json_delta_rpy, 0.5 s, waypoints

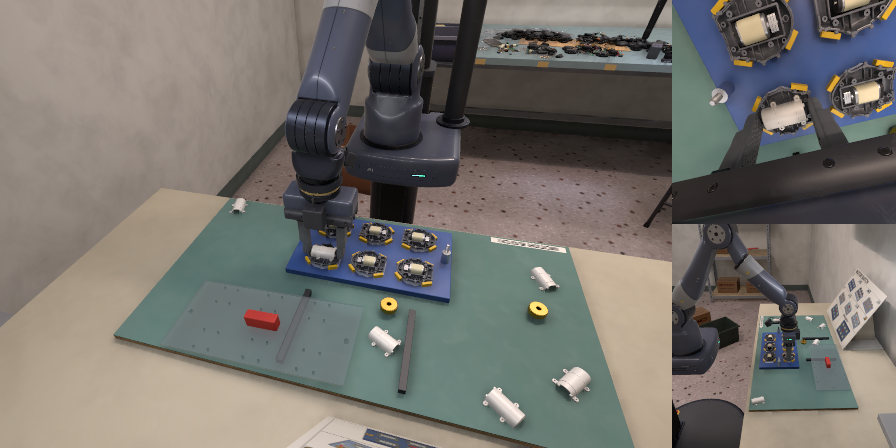R 503 -49 46, 0 0 -100, -1 100 0, 51. Base. Camera 938 105 476, -74 -22 -63, -27 96 -3

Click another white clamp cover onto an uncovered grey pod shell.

{"arm": {"position": {"x": -7.4, "y": -15.3, "z": 29.8}, "rotation": {"roll": 0.3, "pitch": -0.2, "yaw": 1.0}}}
